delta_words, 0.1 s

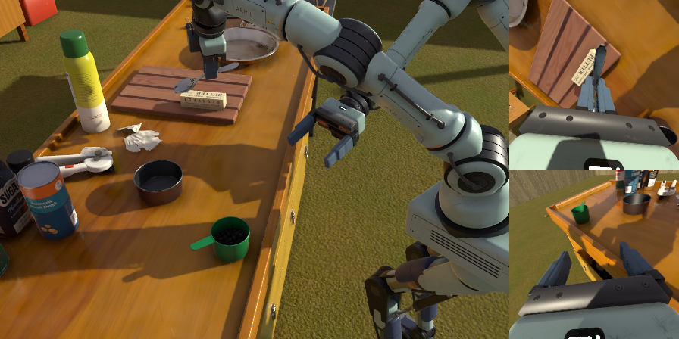R 120 565 729, -69 32 -65, -69 0 73, 90. L -99 490 924, -6 95 31, 28 31 -91, 10. Camera 1531, 0 65 76, 100 0 0

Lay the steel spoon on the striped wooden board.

R right 43 up 2 away 59 tipaway 0 L right 5 down 15 away 33 tipnear 5 cw 11 tipleft 6 close 2
